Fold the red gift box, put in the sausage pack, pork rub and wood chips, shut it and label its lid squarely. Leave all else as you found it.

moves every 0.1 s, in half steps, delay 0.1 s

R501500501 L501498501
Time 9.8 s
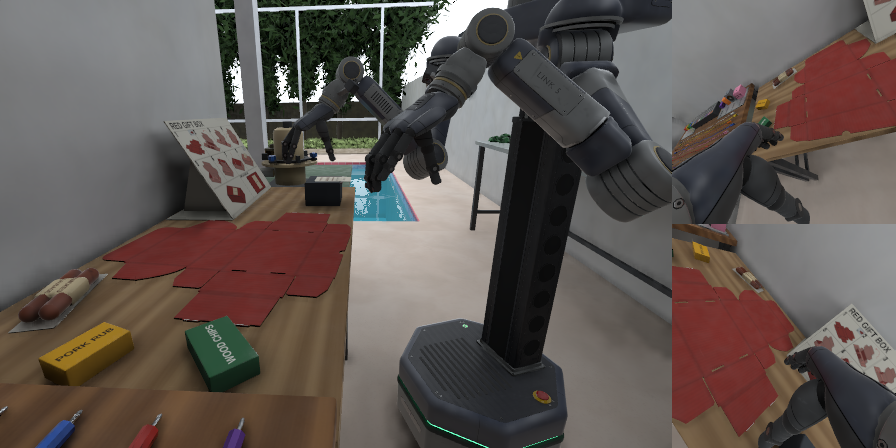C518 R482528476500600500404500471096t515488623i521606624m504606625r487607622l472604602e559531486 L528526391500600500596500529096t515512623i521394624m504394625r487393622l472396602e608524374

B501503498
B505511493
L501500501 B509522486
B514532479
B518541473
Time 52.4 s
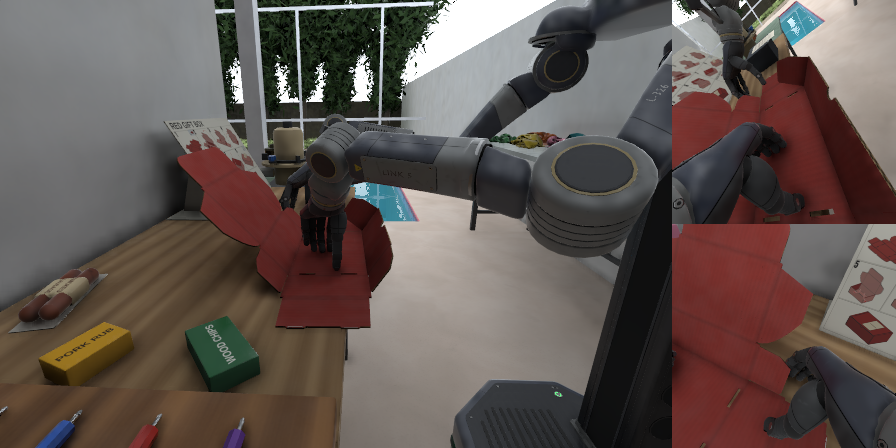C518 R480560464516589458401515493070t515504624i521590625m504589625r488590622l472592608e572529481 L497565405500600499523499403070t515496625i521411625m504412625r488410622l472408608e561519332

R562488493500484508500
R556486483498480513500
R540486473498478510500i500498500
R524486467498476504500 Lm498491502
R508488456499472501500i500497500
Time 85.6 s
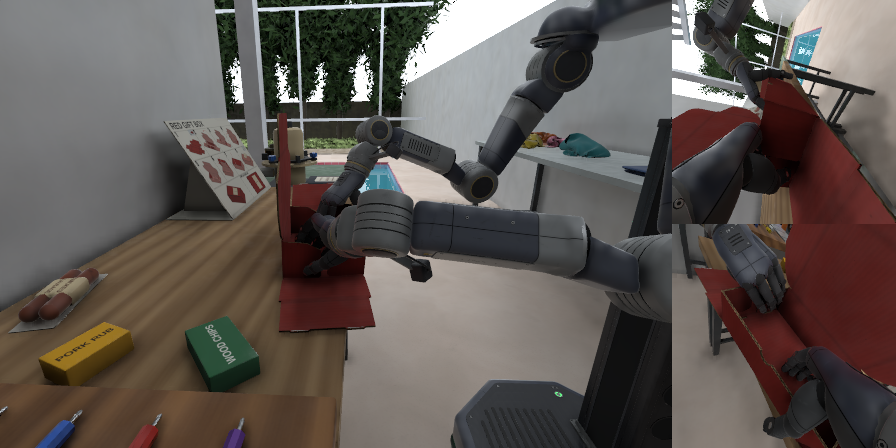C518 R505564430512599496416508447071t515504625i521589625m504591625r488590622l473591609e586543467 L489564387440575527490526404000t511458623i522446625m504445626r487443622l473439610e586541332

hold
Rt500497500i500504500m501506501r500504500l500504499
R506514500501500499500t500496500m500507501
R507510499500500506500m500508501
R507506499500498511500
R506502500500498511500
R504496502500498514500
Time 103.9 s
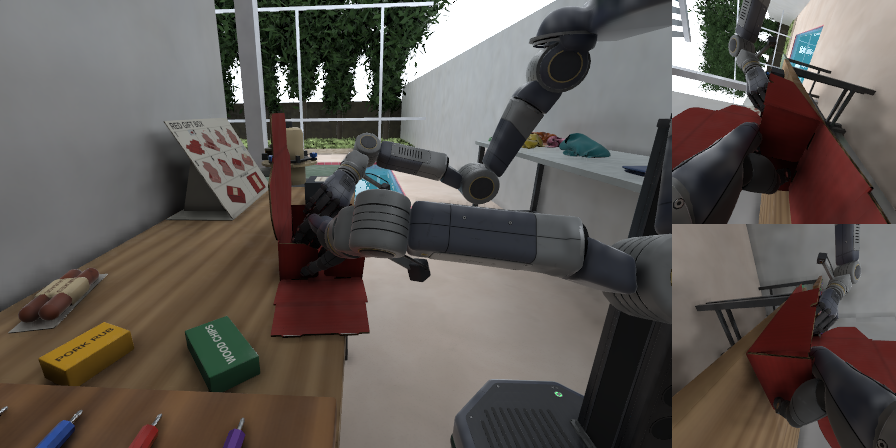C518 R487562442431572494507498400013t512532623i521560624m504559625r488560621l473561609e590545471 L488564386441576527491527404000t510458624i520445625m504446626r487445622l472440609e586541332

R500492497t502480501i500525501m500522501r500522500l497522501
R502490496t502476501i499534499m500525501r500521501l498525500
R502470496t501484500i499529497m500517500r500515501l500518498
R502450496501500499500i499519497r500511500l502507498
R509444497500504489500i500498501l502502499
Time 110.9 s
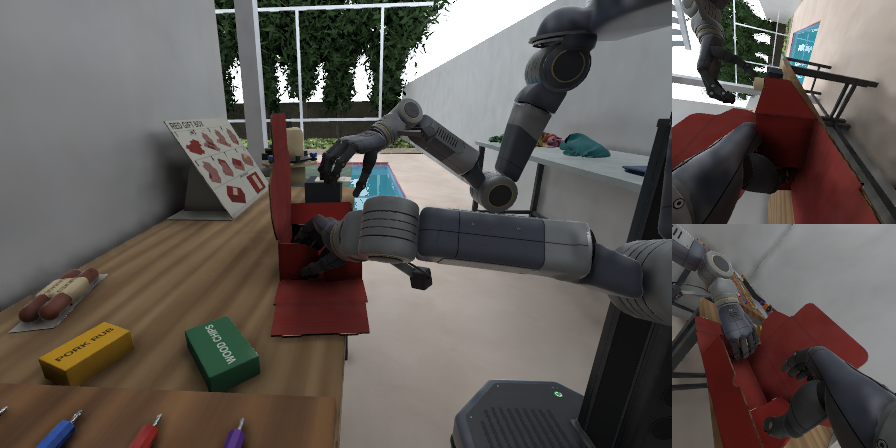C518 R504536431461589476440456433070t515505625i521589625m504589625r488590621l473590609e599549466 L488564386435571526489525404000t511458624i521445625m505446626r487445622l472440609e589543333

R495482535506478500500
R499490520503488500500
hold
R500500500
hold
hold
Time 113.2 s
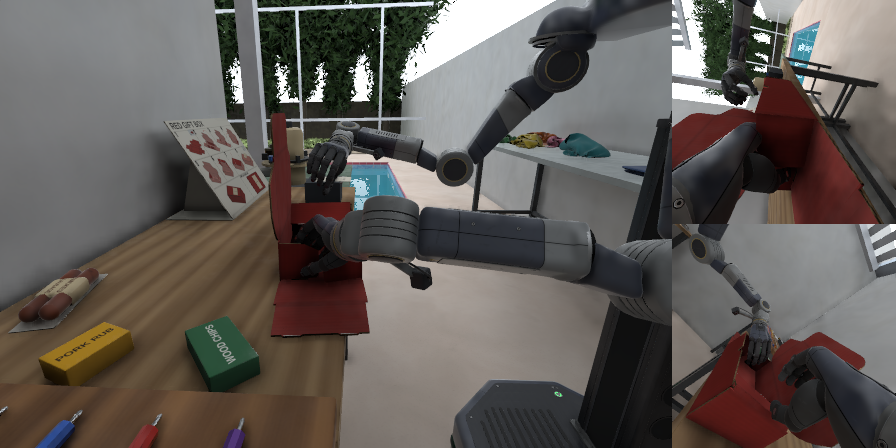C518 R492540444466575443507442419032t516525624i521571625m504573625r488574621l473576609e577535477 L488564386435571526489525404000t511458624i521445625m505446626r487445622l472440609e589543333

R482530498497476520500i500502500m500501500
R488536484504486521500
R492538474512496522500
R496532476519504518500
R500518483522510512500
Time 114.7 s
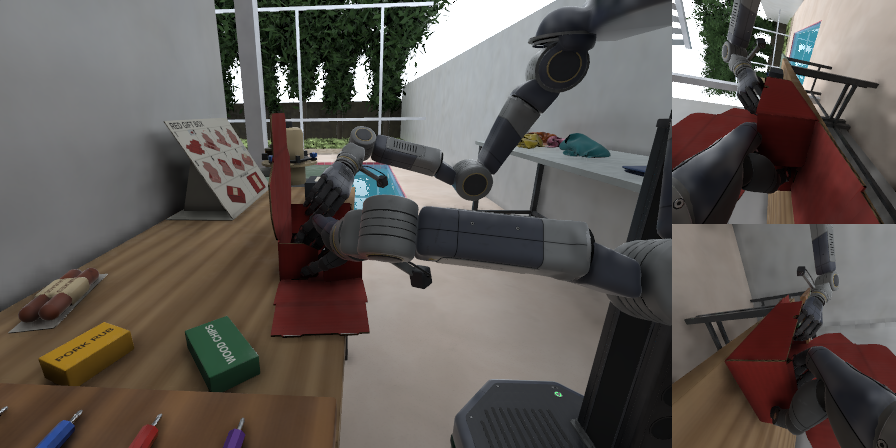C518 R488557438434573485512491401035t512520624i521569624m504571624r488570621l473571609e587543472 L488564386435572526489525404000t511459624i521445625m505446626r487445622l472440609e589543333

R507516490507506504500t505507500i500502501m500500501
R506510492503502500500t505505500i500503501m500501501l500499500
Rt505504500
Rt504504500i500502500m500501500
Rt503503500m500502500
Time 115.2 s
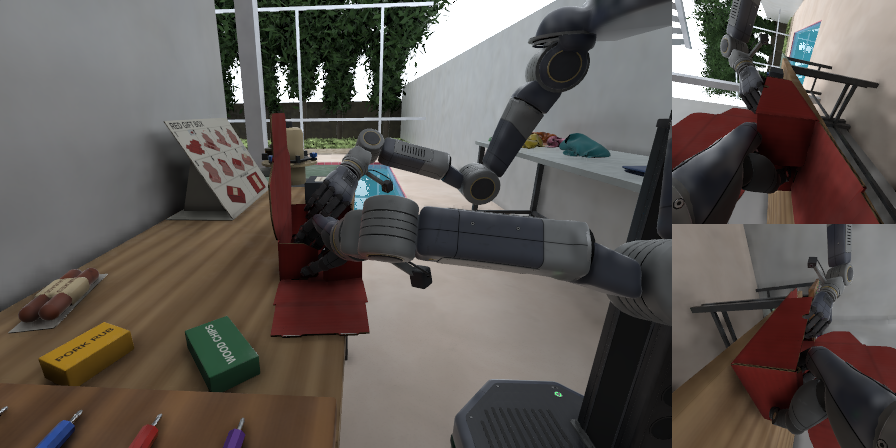C518 R488559438431571492508497400038t513519624i521571625m504571625r488568621l472570609e591545471 L488564386435572526489525404000t511459624i521445625m505446626r487445622l472440609e589543333

Ri500501500
Rt502503500
hold
R501504499t503511498i500497499m500498499
R500506506500500500500t504523495i500491499m500495499
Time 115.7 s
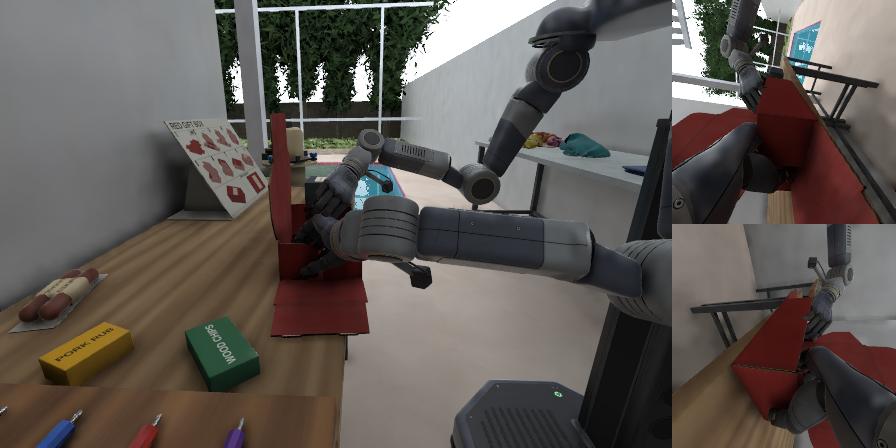C518 R488559438431572492508497400041t514517625i521573625m504572625r488568621l472570609e591545471 L488564386435572526489525404000t511459624i521445625m505446626r487445622l472440609e589543333

R497508511t505534490i500485497m500492498
R498508513500502500500t504532489i500485496
R498508510t504529490i500485496m500492498r500498500l500497500
R497508508500500500500t503520493i499488497m500493499r500495500l500494500
R498506504500500500500i499490497m500494499r500494500l500494500
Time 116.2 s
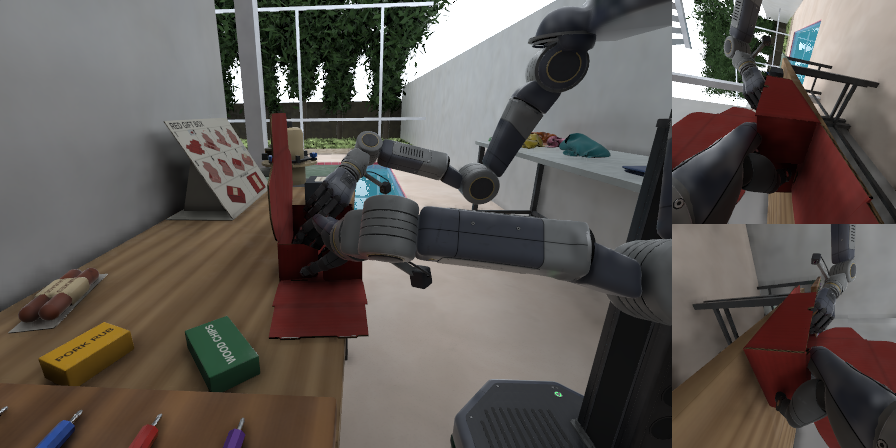C518 R487561442430571493507497400005t515540620i521559623m504562623r488567621l472569609e591545472 L488564386435571526490525404000t511459624i521445626m505446626r487446621l472440609e589543333

Rt503516494i499486495m501494499r500494500l500494500
Rt503517494i500485495m501493499r500495500l500496500
Rm500494498l500497500
Rt504519492i500484494m500492497r500495498l500497500
Rt504520492i499484494m500492497
Rl500498500
hold
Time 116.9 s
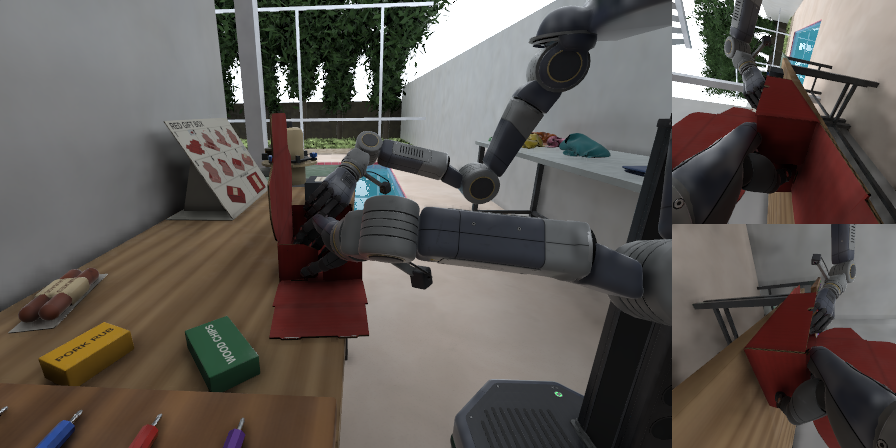C518 R487561442429571493508498400003t515540621i521558624m504559624r487559621l472559610e591545472 L488564386435571526490525404000t511459624i521445625m505446626r487446621l472440609e589543333

Rl501497499
Rm501492496
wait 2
R497520500t503518493i499486495r501497499l501499500 L503506506t504483493i499513494m500507496
R499532499t502515494i499487495r501498499 L503504506t504482493i499514494
R502542496499502499500t502514495i499489496m500494497
R500546494500502497500t504517493i500493497m500497499r500499500
R502544496t505517494i500494498m500498500l500499500
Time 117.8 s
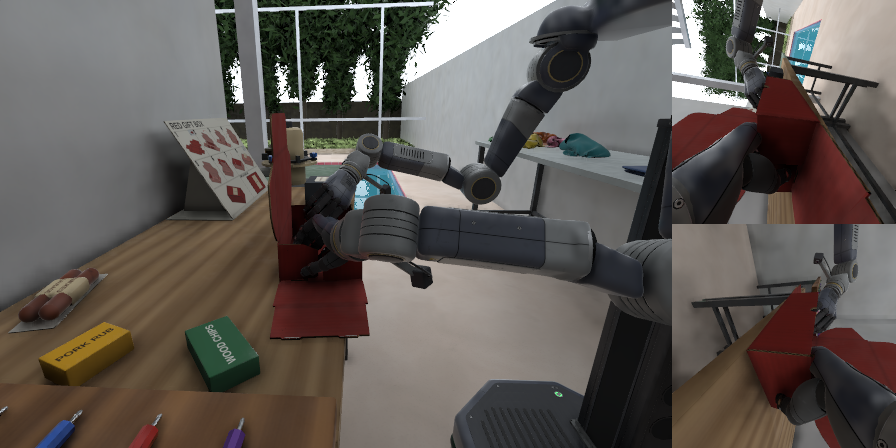C518 R487562441428569493507497400004t512538622i520556623m505557623r488558620l473558609e591545471 L488564386435572526490525404000t511459624i521445625m504446626r487446621l472440609e589543333

Rt505517494 L501504507
Rt506516494i500494498
hold
Rt506515495
hold
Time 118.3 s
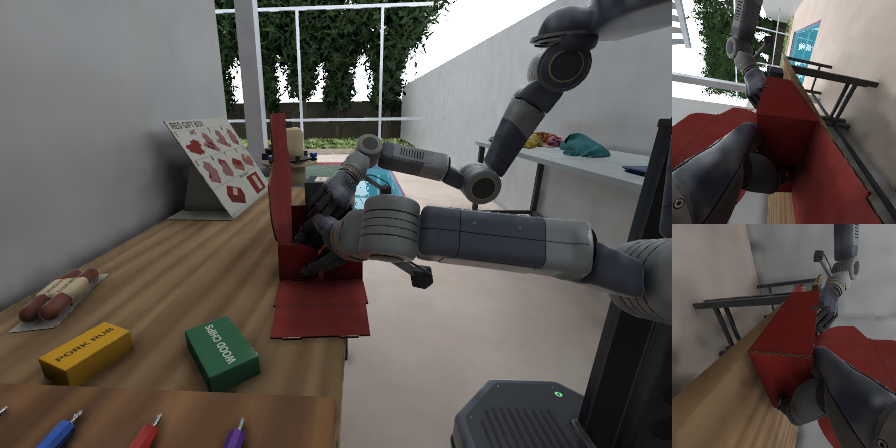C518 R487563441430571494506497400005t511537622i520556624m504557623r488558621l473558609e591545471 L488564386435572526490525404000t511459624i521445625m504446626r487446621l472440609e589543333

Ri500495498
hold
R500540497r500499500
R500542497
R500548497m500498500
R500552497r500498500
R500554497
R500554497
Rr500498499
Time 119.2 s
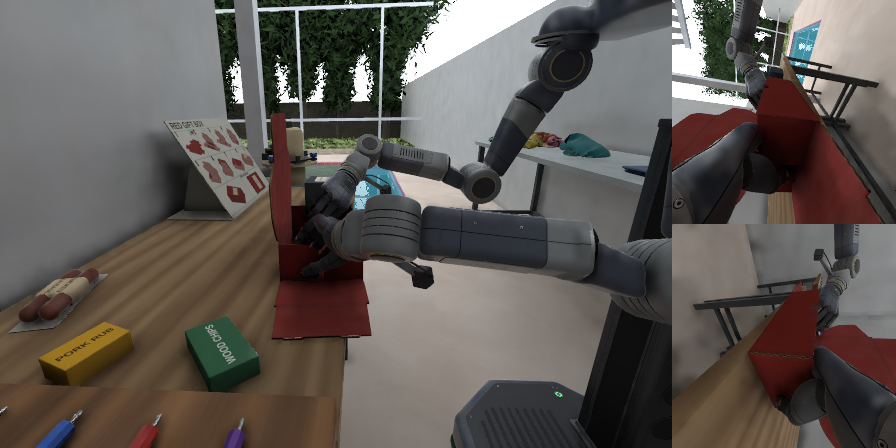C518 R487563441431572495505497400005t511537622i520556623m504557624r488557621l473558609e590545471 L488564386435572526490525404000t511459624i521445625m504446626r487446621l472440609e589543333

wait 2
R500558497
R500564497
hold
R501564499
hold
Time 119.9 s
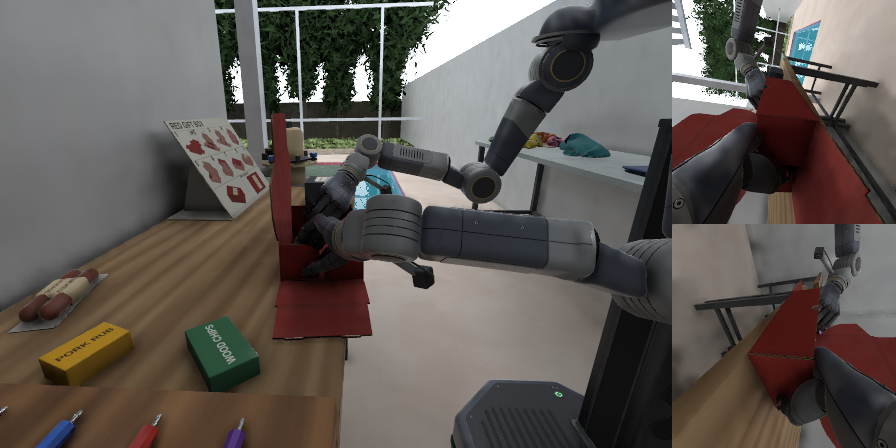C518 R487564441431573495504498400005t511536623i520556623m504557624r487557621l473557609e590545471 L488564386435571526490525404000t511459624i521445625m504446626r487446621l472440609e589543333

hold
R501546499t503508498i500498500m500499500r500499500
R501530499t501500500i500499500m500499500r500499500
R500514500t500499500i500501500m500501500r500502500l500502500 Lt503482493m500506497
R500498500t501498500i500503500m500503500r500503500l500504500
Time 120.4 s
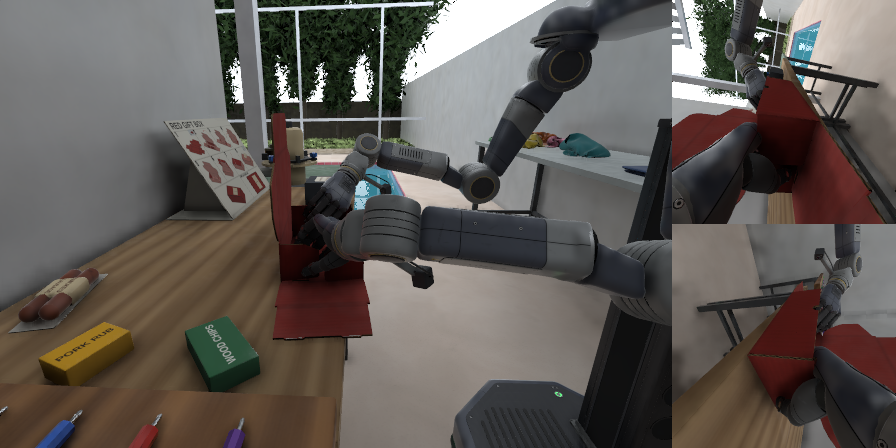C518 R487564441433574495505499400007t510534623i520556624m504557624r487557621l473557609e590545471 L488564386435572526490525404000t511459624i521445625m504446626r487446621l472440609e589543333

R500486497t500498500i500504500m500505500r500505500l500505500
R502480496t501493500i500510501m500510501r500510500l501509500
R503484497t503491500i500510501m500511501r500510500l499512500
Rt504491500i500510501r500509500l500509500
R501498501t504494500i501507501m500504500l500506500
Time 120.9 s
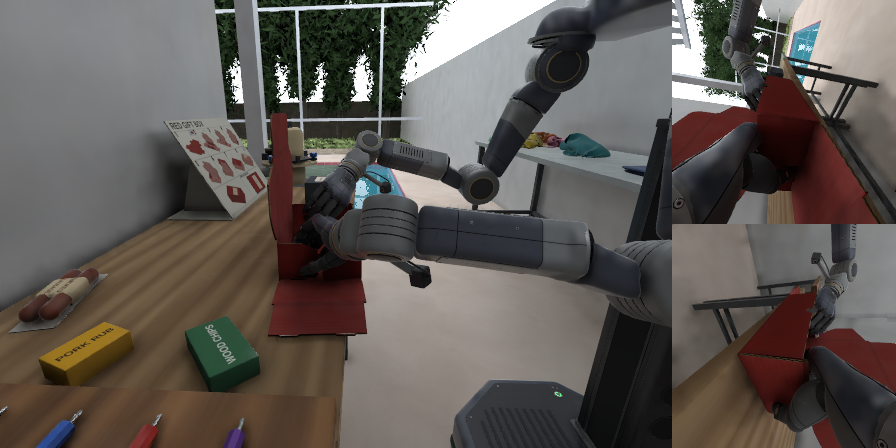C518 R487561440430571494507498400029t513524624i520568625m504568625r487568621l472570609e590545471 L488564386435572526489525404000t510459624i521445625m504446626r487445621l472440609e589543333

R501500501t502499501i501505501
Ri501503500
Rt499502500i500501500m500501500
hold
R503500503i500499500
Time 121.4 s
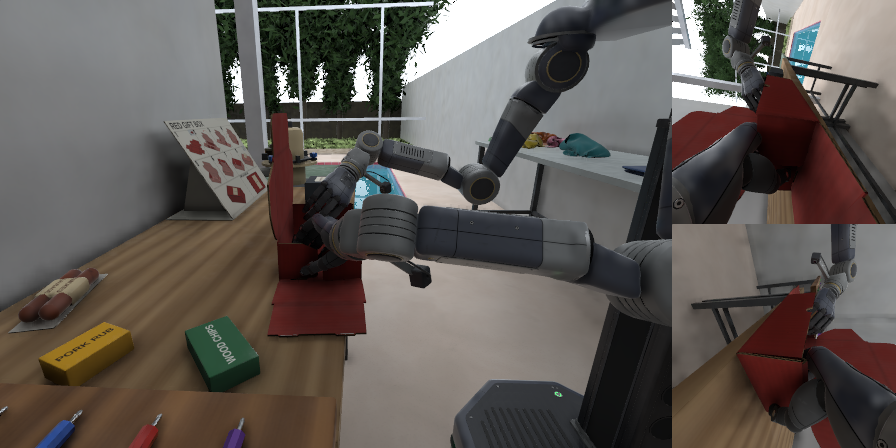C518 R487560440430571494507498400036t515522624i521575625m504571625r487572621l473574609e591545471 L488564386435572526489525404000t510459624i521446625m504446626r487445621l472440609e589543333

Ri500498500
Ri500497500
Ri500496500
hold
Ri500496499
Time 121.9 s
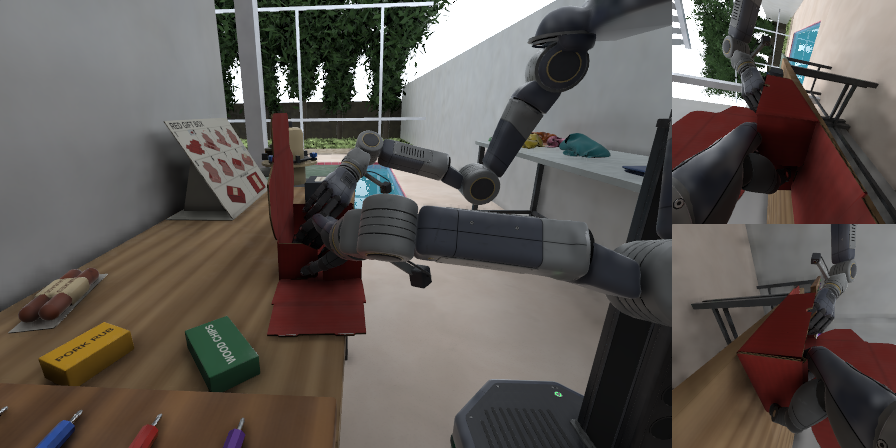C518 R487560440430571494507498400036t515522624i521574626m504571625r487572621l473574609e591545471 L488564386435572526489525404000t510459624i521446625m504446626r487445622l472440609e589543333

hold
hold
Ri500499500
R500500503t500508500i499500500m500491500r500492500l500491500
R500502506500502500500t500511500i500501500m500489500r500489500l500489500
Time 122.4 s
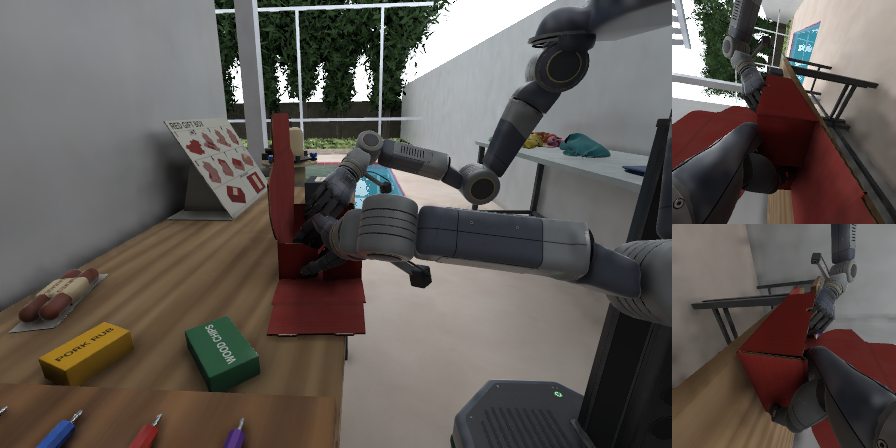C518 R487560440430571494507498400034t515522624i521572625m504571625r487571621l473573609e591545471 L488564386435572526489525404000t510459624i521446625m504446626r487445622l472440609e589543333

R498504507t500511500m500488500r500489500l500488500
R498504507500502500500t501502499i500497500m500501499r500500501l500501500
R496504507500502500500t502511496i500491499m500500498r500504500
R497504506500502500500t503520492i499486497m500497497
R498502504t503520492
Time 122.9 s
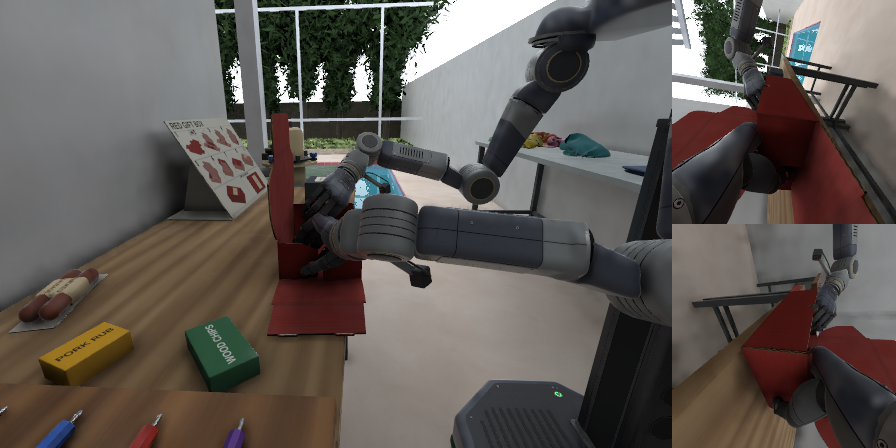C518 R486561442430571495505498400017t515534623i521567625m504565625r487564622l472566610e591545471 L488564386435572526489525404000t510459624i521446625m504446626r487445622l472440609e589543333

R503500500t502519493i500489497m500492498r500498500l500498500
Rm500493498r500495500l500495500
Rm500494498r500495500
Rt501517493i499494498m500493498r500496500l500496500
Rr500497500
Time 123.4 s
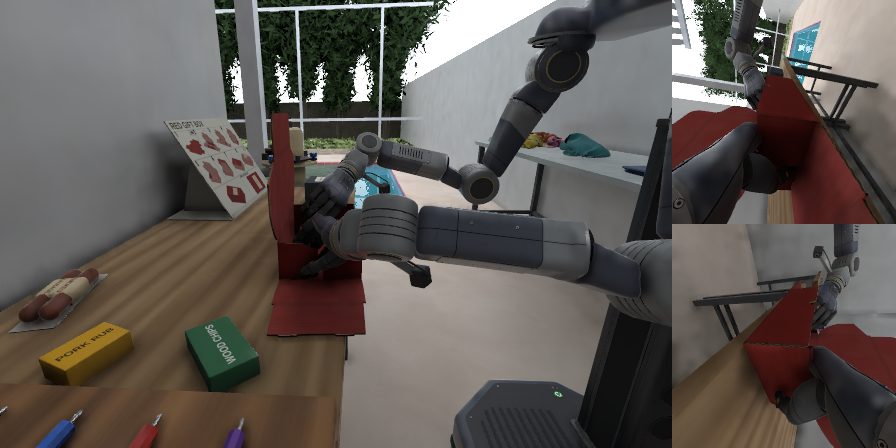C518 R486562443430571496504498400004t516540621i521559623m504559624r487560622l472562610e591545472 L488564386435572526489525404000t510459624i521446625m504446626r487445622l472440609e589543333

Ri500493498l500498500
Rt502518493m501493498r501496499
R502502496t501516494i500495499l500498500
R502512496t500512496i500497500m500495498 Lt503481493i499512495
R503524497t500509497i500499500m500496498r500498499
R503536497t500506498i500501500m500497499
R501548499t501505498i500501500
R503558500t502506499i500499500m500499500r500499500
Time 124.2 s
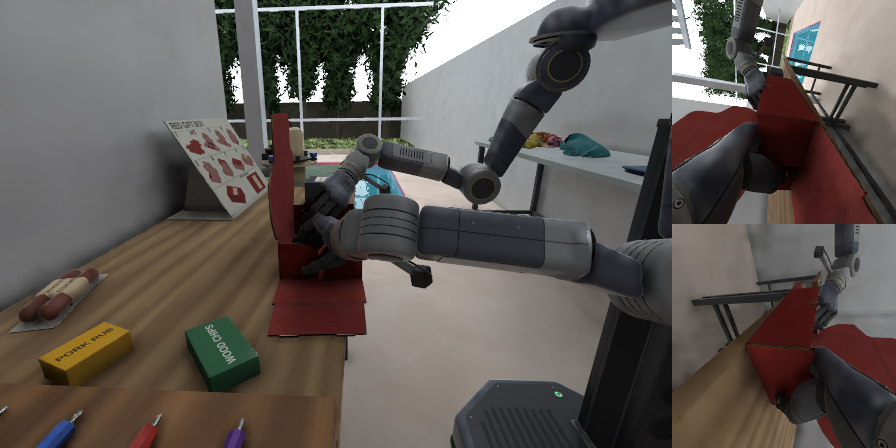C518 R486562443429570496504497400006t514538622i521559624m504558624r488559621l472559610e591545471 L488564386435572526489525404000t510459624i521446625m504446626r487445622l472440609e589543333

R501566501t503505499i500499500
R501566501t503505499i499500500
Ri500501500
Ri500499500m500498500l500499500
Ri500499500
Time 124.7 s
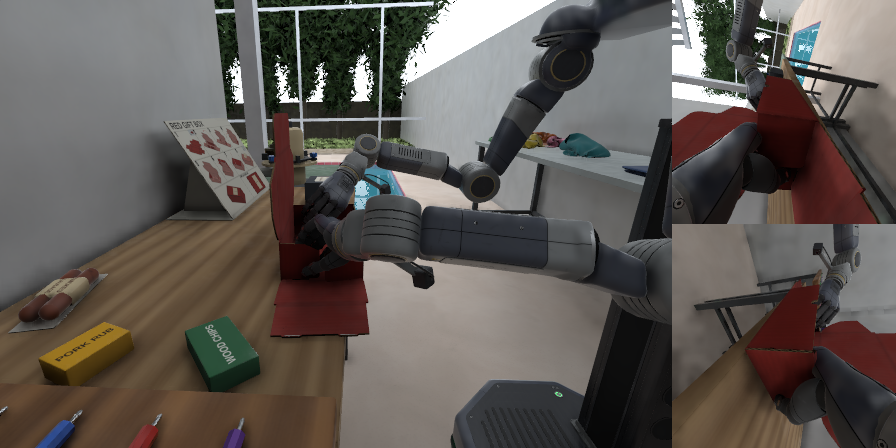C518 R486564442433574497502497400008t513536623i521559624m504558624r487559622l472559610e589544471 L489564386435572526489525404000t510459624i521446625m504446626r487445622l472440609e589542333

hold
hold
R501534504498494513500t502505499
R503514503t501501500m500499500
R501500501t500499500i500501500m500501500r500501500l500501500
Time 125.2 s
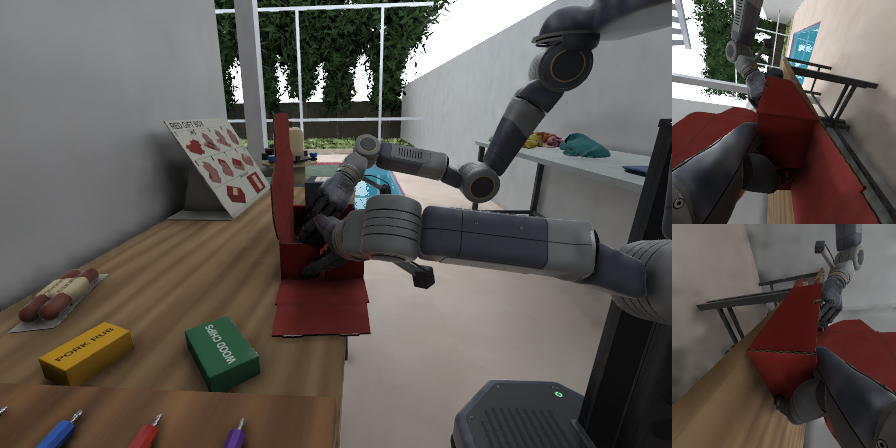C518 R486565442433575498502499400007t513536623i521558624m504558625r487558622l472558610e589544471 L489564386435572526489525404000t510459624i521446625m504446626r487445622l472440609e589543333

R504484499t500498500i500503500m500502500r500503500l500503500
R509470497t499497500i500504501m500504500r500504500l500504500
R509462495t499496500i500505501m500505500r500505500l500505500
R506474495t500488500i500513501m500514500r500513500l500516500
Rt501479500i500521501m500521500r500519500l499519500
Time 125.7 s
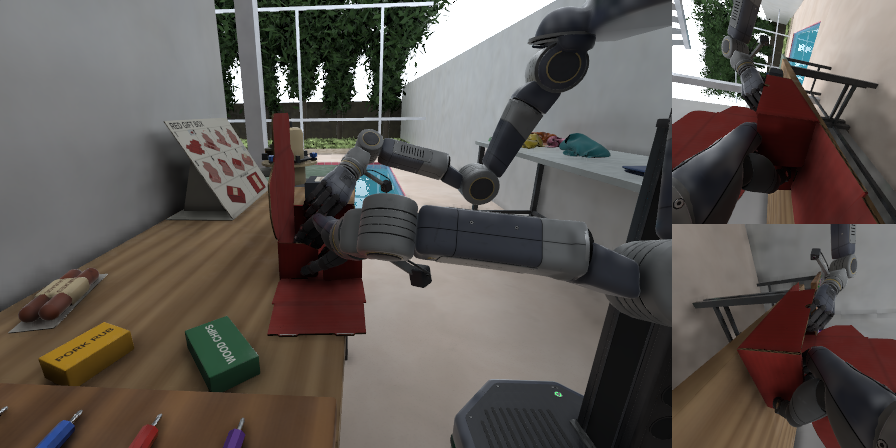C518 R487559442430571496504498400016t513531624i521562625m504561625r487562621l472562610e591545471 L488564387435572526489525404000t510459624i521446625m504446626r487445622l472440609e589543333

Rt502476501i500524501m500518501r500523500l500524499
Rt501483500i500515500m500516500r500517500
Rl502508498
Rl501502499
Ri500501500
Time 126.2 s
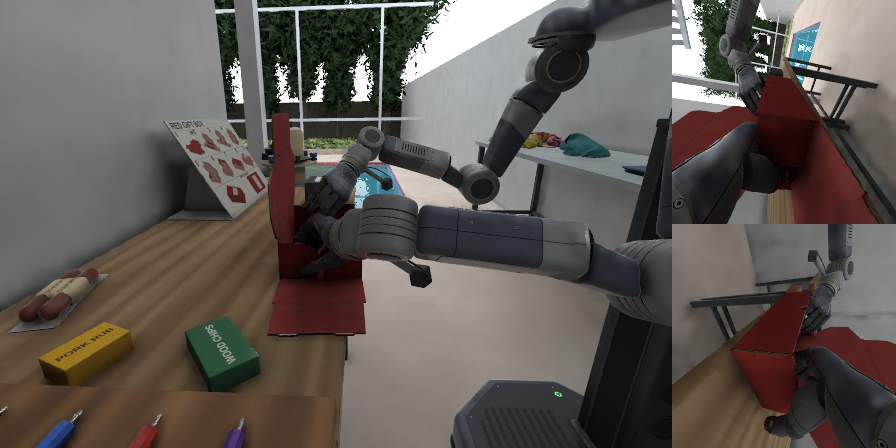C518 R487558441429571495504498400068t515505624i521588626m504588625r487589622l472590609e591545471 L488564386436572526489525404000t510459624i521446625m503446626r487445622l472440609e589543333

R506484500500502497500l500500501
R511458500500502494500
R517448500500506486500l500501500
R524456499502510473500l500501500
R527466497502512468500
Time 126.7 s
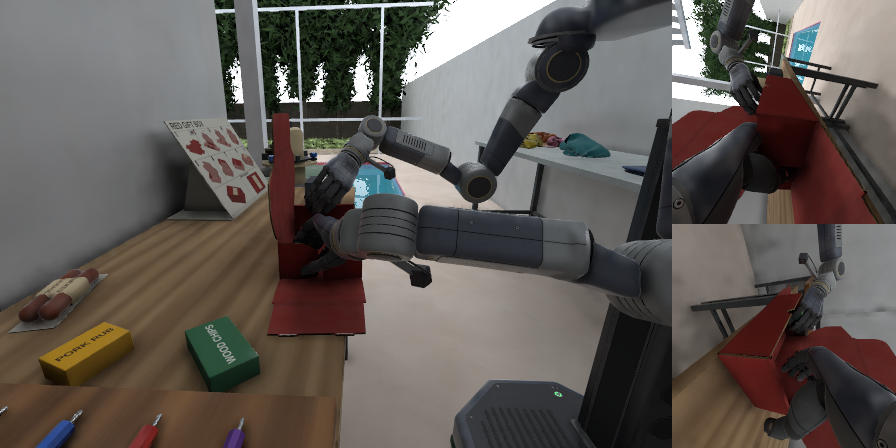C518 R489551442433574497502497400070t515504624i521589626m504589625r487590622l473590609e588544472 L488564386435572526489525404000t510459624i521446625m503446626r487445622l472440609e589543333

R526468495502514465500
R517474489501514463500
R505484479498512463500
R494492470498510463500 Lt504481492m501507496l499500500
R485494464498510463500
